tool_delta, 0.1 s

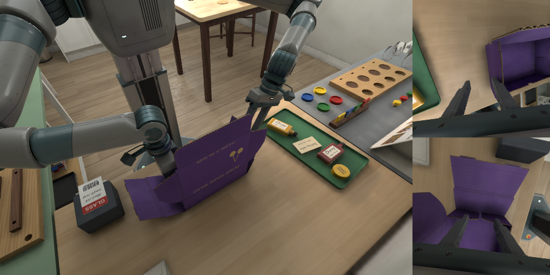R -149 589 342, 0 100 0, -54 0 84, 65. L 134 565 530, -31 93 -20, -79 -37 -49, 55. Base. Camera 674, -4 75 66, 100 5 0

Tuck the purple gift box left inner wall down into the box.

R500499510500500500501 L502556523504500500501
